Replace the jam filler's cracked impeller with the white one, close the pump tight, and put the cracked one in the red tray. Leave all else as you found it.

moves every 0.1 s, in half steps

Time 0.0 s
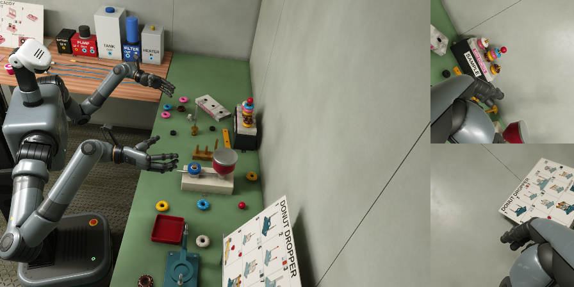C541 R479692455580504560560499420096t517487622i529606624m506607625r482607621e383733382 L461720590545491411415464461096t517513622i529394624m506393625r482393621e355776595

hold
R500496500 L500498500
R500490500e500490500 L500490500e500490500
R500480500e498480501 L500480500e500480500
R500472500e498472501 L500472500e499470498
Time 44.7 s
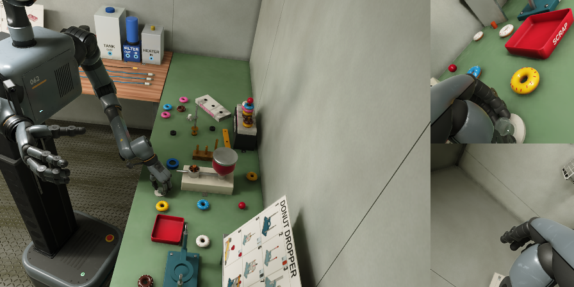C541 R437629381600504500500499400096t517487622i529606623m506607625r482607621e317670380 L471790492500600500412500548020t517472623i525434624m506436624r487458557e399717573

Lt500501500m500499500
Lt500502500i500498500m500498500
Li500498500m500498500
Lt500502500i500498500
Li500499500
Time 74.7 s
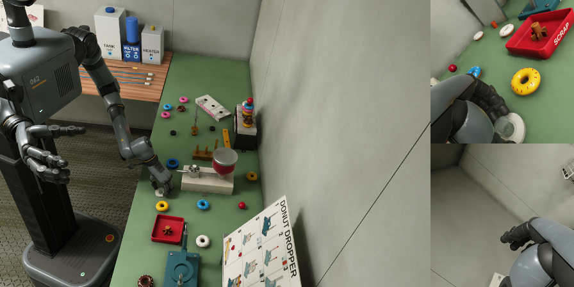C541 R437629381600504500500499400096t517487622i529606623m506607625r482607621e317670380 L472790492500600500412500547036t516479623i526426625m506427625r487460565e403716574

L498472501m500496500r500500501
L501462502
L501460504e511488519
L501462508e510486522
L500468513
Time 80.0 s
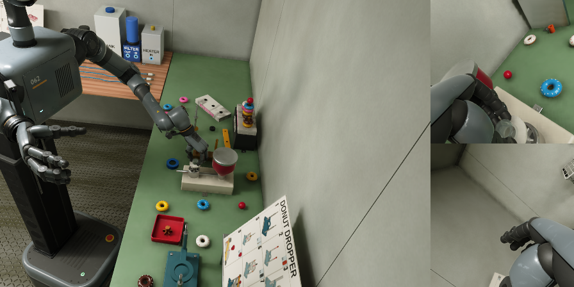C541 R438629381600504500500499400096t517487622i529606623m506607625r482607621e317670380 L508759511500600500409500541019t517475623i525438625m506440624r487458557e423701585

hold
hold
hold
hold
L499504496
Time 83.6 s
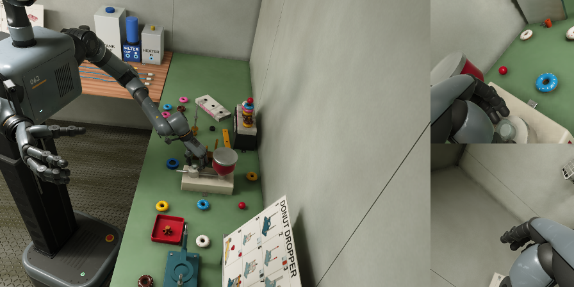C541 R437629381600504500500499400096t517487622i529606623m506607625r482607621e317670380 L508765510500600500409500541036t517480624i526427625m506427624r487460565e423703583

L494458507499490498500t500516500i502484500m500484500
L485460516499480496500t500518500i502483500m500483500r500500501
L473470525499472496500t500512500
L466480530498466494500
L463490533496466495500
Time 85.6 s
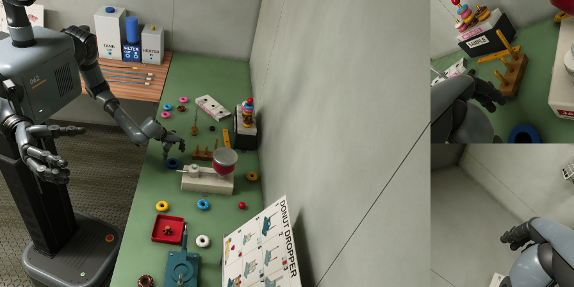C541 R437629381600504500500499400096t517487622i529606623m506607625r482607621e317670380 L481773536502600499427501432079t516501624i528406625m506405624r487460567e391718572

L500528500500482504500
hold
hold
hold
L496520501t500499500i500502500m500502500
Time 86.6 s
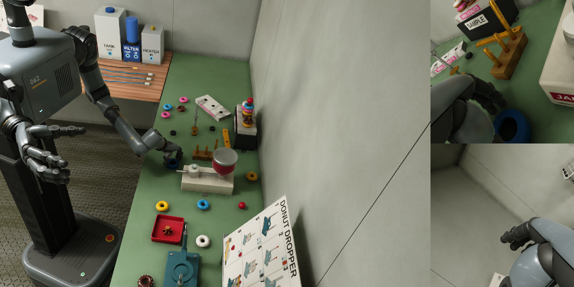C541 R437629381600504500500499400096t517487622i529606623m506607625r482607621e317670380 L480788536500600500434500425063t517492624i527412625m506412624r487460566e392719567

L500516500i500498500m500498500
hold
hold
Lt500497500i500503500m500503500
Lt500490500i499508500m500509500
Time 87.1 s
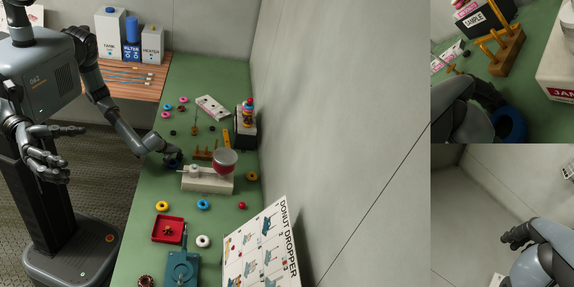C541 R437629381600504500500499400096t517487622i529606623m506607625r482607621e317670380 L480790536500600500434500425069t517496623i527411625m506410624r487460567e392719567

Lt500489500i499511500m500511500
Lt500490500i500503500m500504500r500500499
Lt501477497i499509499m500509498r500500497
Lt503463491i499516498m500516496
Lt503462490i499520497m500519495r500500497
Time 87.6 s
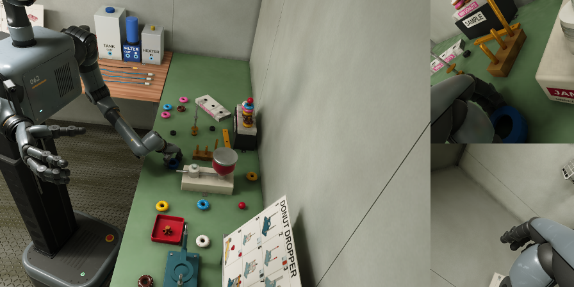C541 R437629381600504500500499400096t517487622i529606623m506607625r482607621e317670380 L480790536500600500434500425051t516485623i527417625m506417624r487460564e392719567

Lt504462489i498522496m500522494r500500497
Lt504466491i498520497m500520495r500500497
Lt504471493i499516498m500516497r500500497
Lt504477496i499513499m500513498r500500497
L500496500t503484498i499509500m500509499
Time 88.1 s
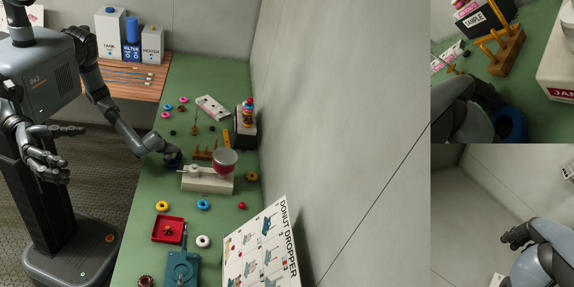C541 R437629381600504500500499400096t517487622i529606623m506607625r482607621e317670380 L480790536500600500434500425051t517486624i527418625m506418625r487460559e392719567

L500480500t502489499i499506500m500507499r500499497
L501458502500498500500t501491499m500506499
L500438500501486497500t501489499i499507499m500507499e496500501
L499426498500474494500t502482498i499510499m500510498r500498499e498504490
L502418495497468492500t502474495i499514498m500514497e502508476
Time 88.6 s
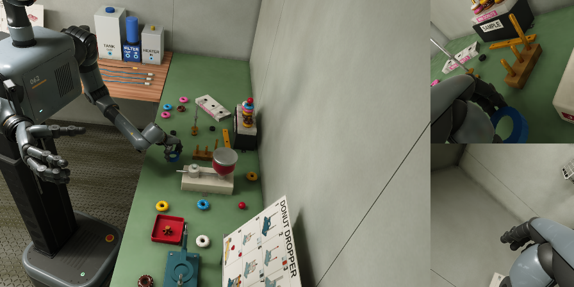C541 R437629381600504500500499400096t517487622i529606623m506607625r482607621e317670380 L481775536504600499445502417052t517487624i527418625m506419625r486458556e391720567

L507416491498464494500t502472495e512510464
L517418483499462496500
L525420476497462499500t503474495i499512499m500512497
L538430465496464501500t503476496
L549446454498464501500t503477496i499511499m500511498
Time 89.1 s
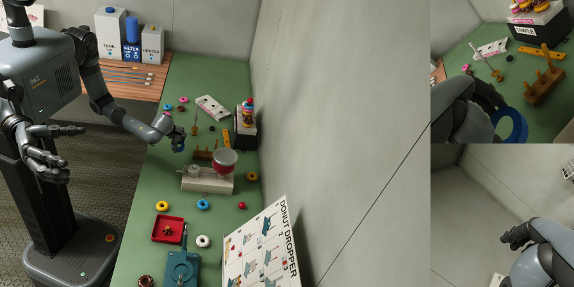C541 R437629381600504500500499400096t517487622i529606623m506607625r482607621e317670380 L486756530507600498473500404051t517487624i527419625m506419625r486457556e401722552

L557468447498462501500t502478496
L564486442497462503500e576474395
L566500442498464505500i499511499e574460387
L561514441500466506500t502479497i499510499e577448403
L550530450500468506500m500510498e577446437
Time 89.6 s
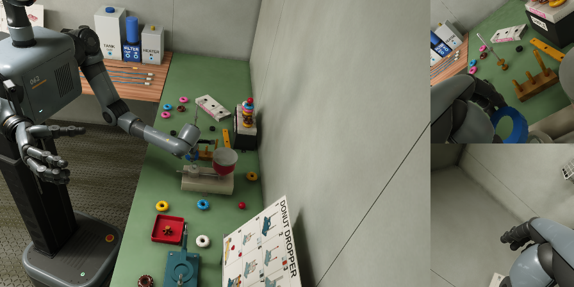C541 R437629381600504500500499400096t517487622i529606623m506607625r482607621e317670380 L504754513502600499511499401051t517487624i527418625m506419625r486457556e422713525

L536544465500472506500t502480497e570450470
L520546486501482504500e546470492
L506540500e518490502
L499524503
hold
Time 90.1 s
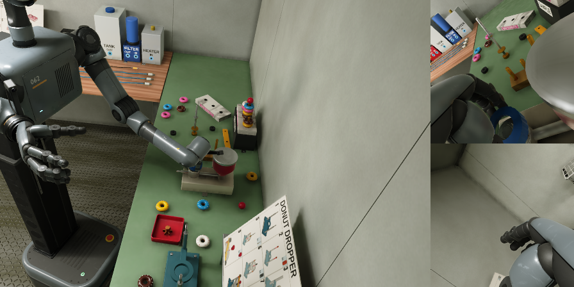C541 R437629381600504500500499400096t517487622i529606623m506607625r482607621e317670380 L508763510500600500522500403052t517487624i527418625m506419625r486457556e433706521

L498500501
hold
L500502500
L497504499
L495506498
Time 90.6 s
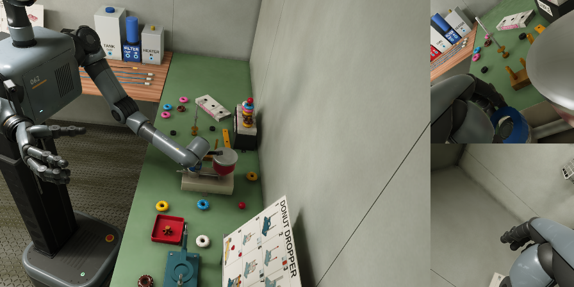C541 R437629381600504500501499400096t517487622i529606623m506607625r482607621e317670380 L507764510500600500522500402052t517487624i527418625m506419625r486457556e432706521

L496510500
L497514499
L500516500
L502512499
L500506500
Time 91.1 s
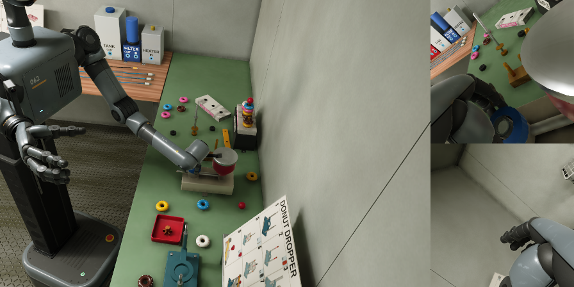C541 R437629381600504500500499400096t517487622i529606623m506607625r482607621e317670380 L507767510500600500522500402052t517487624i527418625m506419625r486457556e432706521

L500502500
hold
L500500500
L500500500500502500500
L500502500500516500500
L500506500500536500500
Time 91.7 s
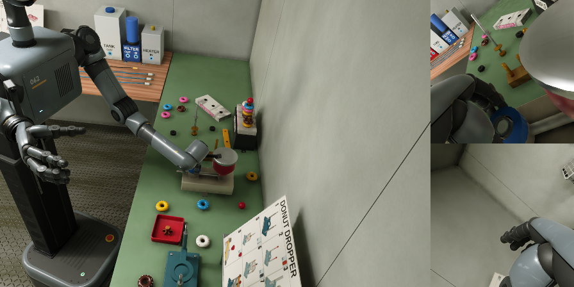C541 R437629381600504500501499400096t517487622i529606623m506607625r482607621e317670380 L507768510500600500520500402052t517487624i527418625m506419625r486457556e431707522

L500504500500568500500
L500504500500596500500t502479497m500511498
L503502501499608498500e448544609
L500504500500612500500
L500504500500612500500t503478496
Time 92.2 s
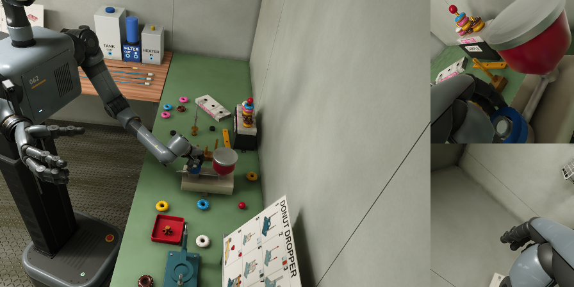C541 R437629381600504501501499400096t517487622i529606623m506607625r482607621e317670380 L507768510500600500438500422052t516487624i527419625m506419625r486457556e419717544

L500504500500612500500e469502618
L500504500500612500500
L500504500500612500500
L500504500499612498500e515452610
L499504498499610498500
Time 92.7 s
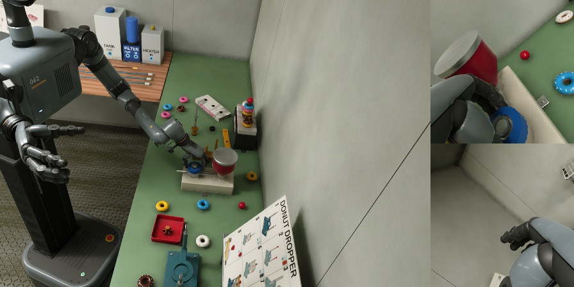C541 R437629381600504501501499400096t517487622i529606623m506607625r482607621e317670380 L507768511500600501401500515051t517487623i527419625m506419625r486457556e416712574

L499506498498606501500
L497506499499600503500t502479497
L497506499501592502500
L498506501501582502500
L499506503501578502500
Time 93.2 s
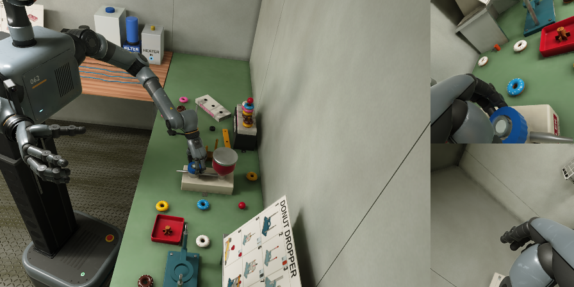C541 R437629381600504500500499400096t517487622i529606623m506607625r482607621e317670380 L507768511501600501451500587051t516487623i527419625m506419625r486457556e435689588

L499506503501580502500
L499506503501584502500
L498504501499580503500t502488499i500506500m500506499
L498502501499562503500t500498500i500501500m500501500
L497500499501534502500t500501500i500499500m500499500
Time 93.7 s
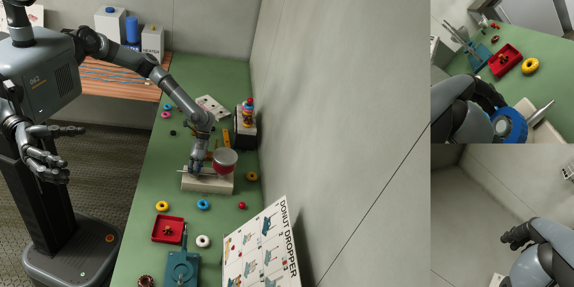C541 R437629381600504500500499400096t517487622i529606623m506607625r482607621e316670380 L507768511501600500518500598053t517488624i527418625m506418625r486457556e446685577

L497502499501498502500t500501500i500499500m500498500
L497502499501464502500t500501500i500498500m500498500
L498502501501436502500t500502500i500497500m500497500
L500502500500418500500t500506500i501494500m500495500r500501503e457502552
L499500498499414498500i500496500r500502506e441530541
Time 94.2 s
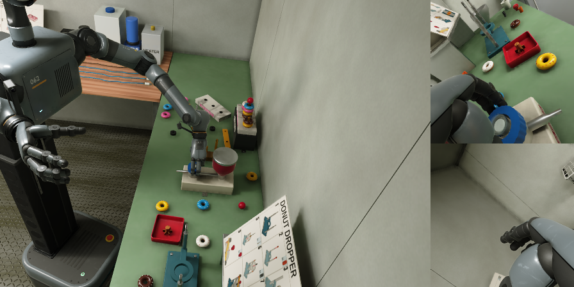C541 R437629381600504501501499400096t517487622i529606623m506607625r482607621e317670380 L507769511499600501488499599059t516491623i527415625m506415625r486457556e441686584

L499498496497416499500t500503500r500503507e427558523
L500496496497416499500r500501506
L501496497499412498500t501500500r500501504e423582477
L502498499499406498500r500500503
L503500501499396498500
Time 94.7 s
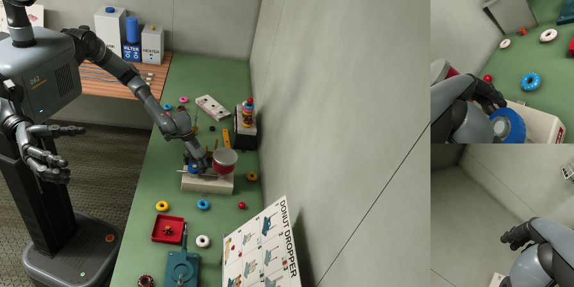C541 R437629381600504500501499400096t517487622i529606623m506607625r482607621e317670380 L507768510499600500420499560066t517495623i527412625m506412625r487460565e422705582

L503498501501390497500
L503500501502388499500e466556395
L503500501502388499500
L502498499502388499500
L500500500501388502500e531504393
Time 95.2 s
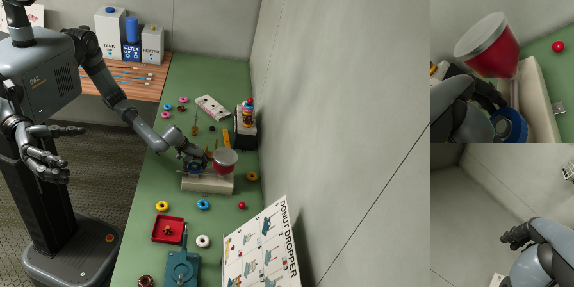C541 R437629381600504500500499400096t517487622i529606623m506607625r482607621e317670380 L507768510500600499407499464066t517495624i527412625m506412625r487460566e414719554

L497502499501388502500e559482416
L500498500503388501500t500498500i500502500m500502500e567472416
L503496501503388501500t500494500i500505500m500505500
L500498500501392502500
L497498497503414501500t500495500i500505500m500505500
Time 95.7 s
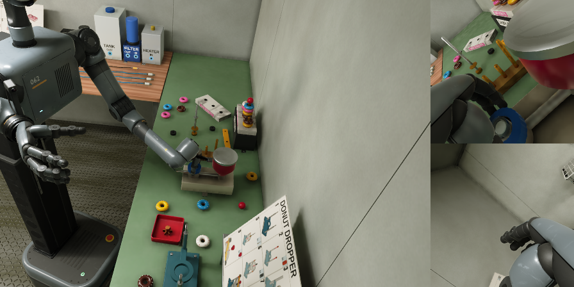C541 R437629381600504500500499400096t517487622i529606623m506607625r482607621e317670380 L507768511500600499495499400058t517491624i527416625m506416625r487460567e428711530

L497498497503444501500t500501500i500505500m500505500
L498500501501484502500t500497500i500502500m500502500
L498500501500520500500t501481498i499509499m500509498r500500498
L498498501500560500500t502466493i499516498m500516496r500500497e467534550
L498500501500592500500t503460490i498520497m500519495
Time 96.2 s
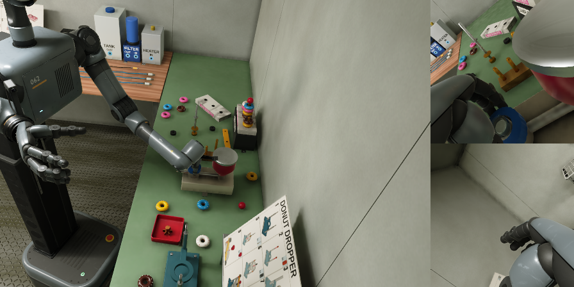C541 R437629381600504500500499400096t517487622i529606623m506607625r482607621e317670380 L507768510500600500497500400052t517487624i527419625m506419624r487460565e429710529

L498500501502608499500t503464491i499518497m500517495r500500497
L498500501502610499500t503465491i499519497m500519495r500500497e456528610
L499500503500612500500t503470494i499516498m500516497r500500497
L499500503500612500500t502475495i499513498m500513497r500500497
L501500502502612499500t502480497i499511499m500511498e484480619
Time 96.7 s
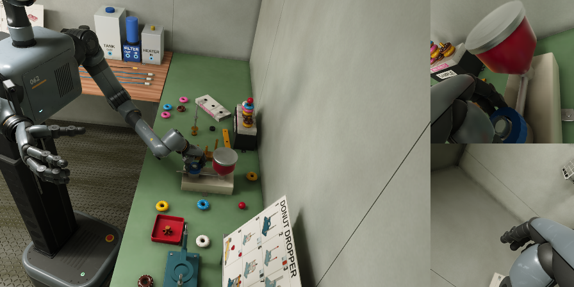C541 R437629381600504501501499400096t517487622i529606623m506607625r482607621e317670380 L507769510500600500413500451051t517487624i527419625m506419625r487460560e418716558

L501500502502610499500t501486498i499508499m500508498r500499497
L501502502500612500500t501488499i500507500m500507499
L500502500499612498500e532434597
L498502501499606498500t501483498i499509499m500508498r500499499
L498502501498598501500t502476496i499512498m500512497
